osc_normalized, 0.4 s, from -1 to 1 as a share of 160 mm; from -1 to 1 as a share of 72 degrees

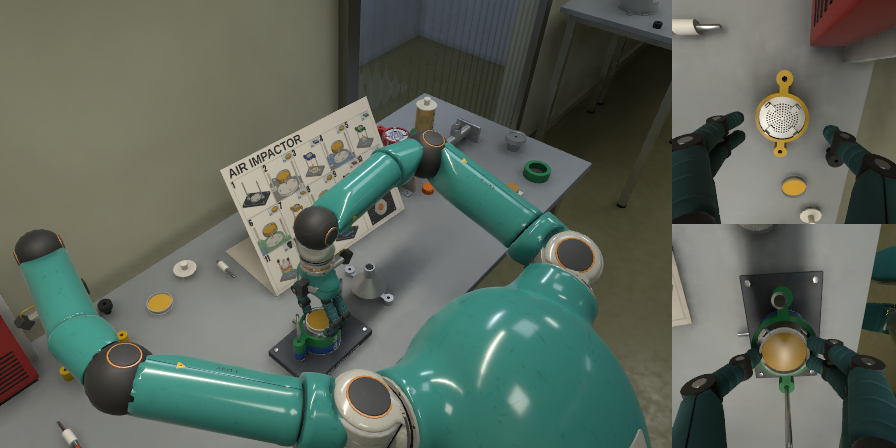R 349 115 90, -1 0 -100, -99 -17 1, 47, tips 0 -33 145, 12 32 146, -12 31 146. L 593 490 73, 1 0 -100, 99 11 1, 87, tips 0 53 145, 12 -52 147, -12 -52 147. Base. Camera -206 503 957, 58 -45 -68, -61 -79 0

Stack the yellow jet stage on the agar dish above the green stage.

[0.000, 0.000, 0.000, 0.000, 0.000, 0.000, 0.48, 0.000, 0.000, 0.000, 0.000, 0.000, 0.000, 0.000, 0.000, 0.000, -0.002, -0.038, -0.201, -0.005, 0.004, -0.007, -0.39, 0.000, 0.000, 0.000, 0.000, 0.000, 0.000, 0.000, 0.000, 0.000, 0.000, 0.000, 0.000]
